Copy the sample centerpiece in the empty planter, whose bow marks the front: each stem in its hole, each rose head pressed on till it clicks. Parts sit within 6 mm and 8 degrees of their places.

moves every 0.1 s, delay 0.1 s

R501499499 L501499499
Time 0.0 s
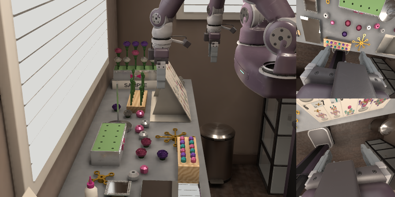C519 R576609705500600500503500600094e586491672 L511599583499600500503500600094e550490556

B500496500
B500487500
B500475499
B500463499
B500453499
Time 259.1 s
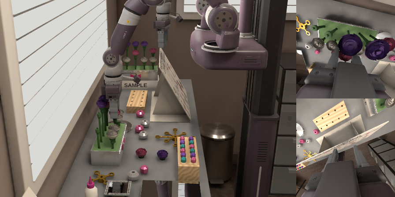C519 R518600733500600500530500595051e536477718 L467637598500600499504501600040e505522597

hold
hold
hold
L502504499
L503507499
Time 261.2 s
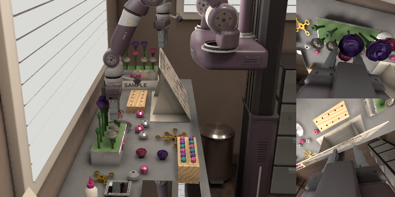C519 R518600733500600500530500595051e536477718 L467638598500600499504501600051e505521597

L501481500e509487499
L502475499500501500508
L507474496500503500500
L513480493500507500500
L521498488501512500500
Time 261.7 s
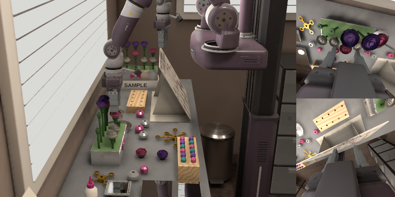C519 R518600733500600500530500595051e536477718 L469627597500600499507501600059e511512596

L528517485501516499500
L532526483500518499500
L532528483500518500500
L531529483500517500500
L531530484500516500500
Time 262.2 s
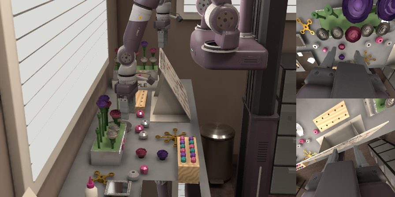C519 R517600733500600500530500595051e536477718 L483637590500600500536500593059e512517591

L525531487499513500500
L518532491499510500500
L510529495500506501500
L506525497500503501500
L503518498
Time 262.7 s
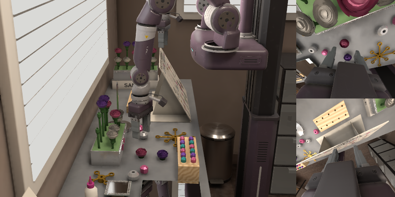C519 R518600733500600500530500595051e536477718 L493654585500600500553500585059e510530587

L502512499
hold
hold
L500499500
hold
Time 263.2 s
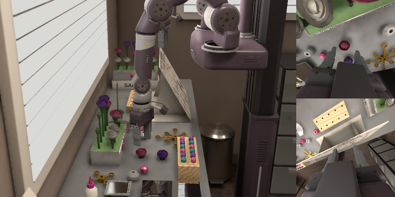C519 R518600733500600500530500595051e536477718 L493658584500600500554500584059e509533587

hold
hold
hold
L500508498
L498517497
L498524497
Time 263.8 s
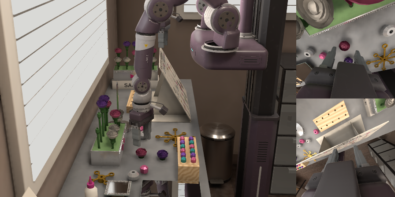C519 R518600733500600500530500595051e536477718 L493661584500600500554500584059e508537586

L499525498
L500522499
L500516499
L501508500
L501502500
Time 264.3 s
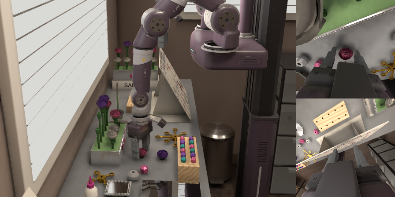C519 R518600733500600500530500595051e536477718 L492672583500600500554500584059e507546586

L501500500
L501500500500500500460
L501499500500500500460
L500499499500500500460
L501499499500500500490
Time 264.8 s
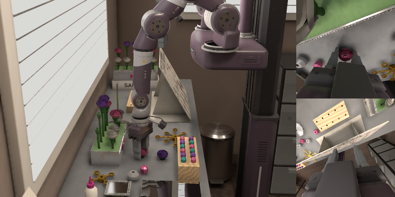C519 R518600733500600500530500595051e536477718 L492672583500600500554500584041e507547586

L501500500500500500490
L501499500500500500490
hold
hold
L501500500
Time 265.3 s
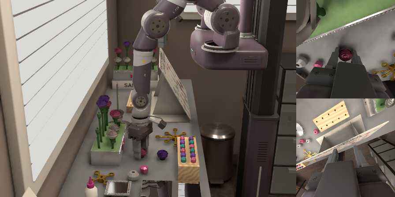C519 R518600733500600500530500595051e536477718 L492672583500600500554500584041e507546586

hold
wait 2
L501492499e505494500
Re500501500 L501483499
L500473500
L500465500
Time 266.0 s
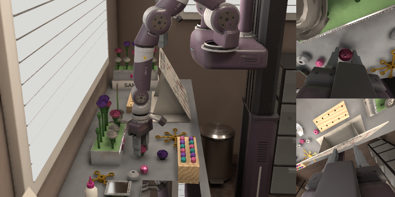C519 R518600733500600500530500595051e536477718 L492666583500600500554501584041e509541586

L497457499500502500500
L492453498500504500500
L483455497500507499500
L473458495501510499500
L464465494501513499500
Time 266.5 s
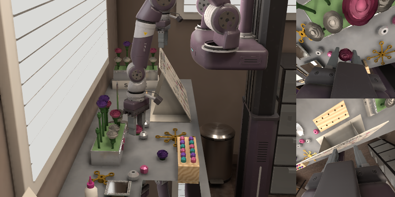C519 R518600733500600500530500595051e536477718 L485643582499600500562501579041e512521586

L458472492500516499500
L456477492500517500500
L456480492500516500500
L460482493500515501500
L465485493500513501500
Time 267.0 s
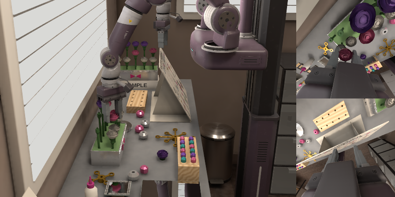C519 R517600733500600500530500595051e536477718 L463631578501600500582500558041e505519585

L471489494500511501500
L478495496500508500500
L487502497500505501500
L495506499
L500505499
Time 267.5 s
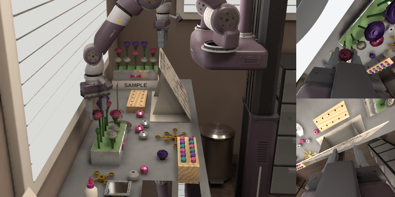C519 R518600733500600500530500595051e536477718 L452630576500600500588500547041e501523584

L501501500500500500500
hold
L501499500
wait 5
L502504495
L503509491
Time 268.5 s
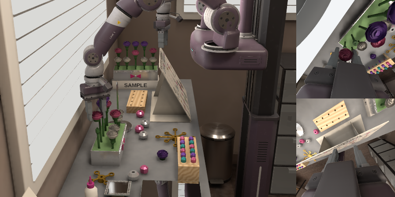C519 R518600733500600500530500595051e536477718 L453631576500600500589500546041e501524584

L503511493
L502509497
L500508501
L499507502
R501499500 L499506502
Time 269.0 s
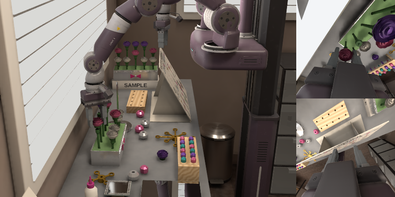C519 R518600733500600500530500595051e536477718 L453636574500600500588500547041e500528583

L500506501
L501504500
hold
hold
L503502498
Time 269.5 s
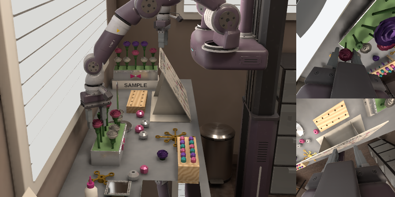C519 R518600733500600500530500595051e536477718 L452637574500600500589500547041e499529583

L506502496
L505504497
L504507498
L503510499
L503512500
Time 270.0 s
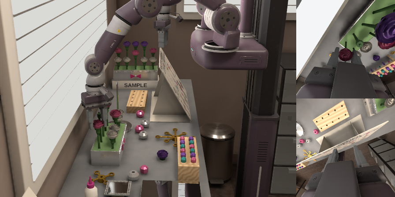C519 R518600734500600500530500595051e536477718 L453638573500600500588500547041e499529582

L502507500
L503501499
L502500499
hold
hold
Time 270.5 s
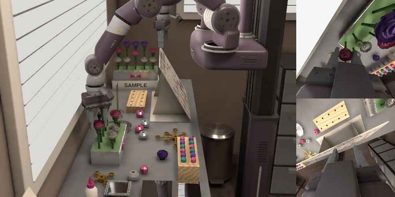C519 R517600733500600500530500595051e536477718 L454638573500600500588500547041e500529582

hold
L501500500500500500510
hold
L501499499
L501498499
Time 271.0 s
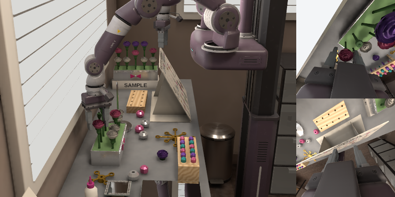C519 R517600733500600500530500595051e536477718 L454638573500600500588500547051e500529582

hold
hold
hold
hold
L501495500
L501489500
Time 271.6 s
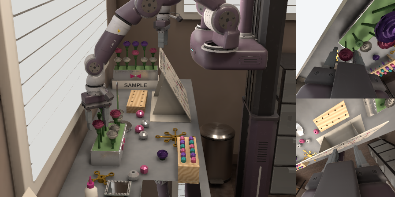C519 R517600733500600500530500595051e536477718 L454637573500600500588500547051e500528582

L501480500
L503474500500500500508
L510472501500499500500
L519477502500498500500
L532492503500496500500e518482503
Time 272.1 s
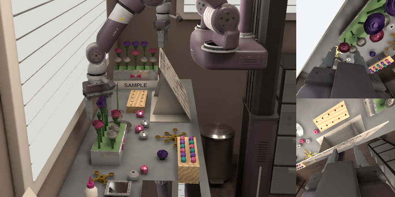C519 R518600733500600500530500595051e536477718 L457625574499600500588501548059e505517583

L543508505500495500500e520492502
L549517505500494499500
L549518505500494499500
L549519505500494499500
L549518505500494500500
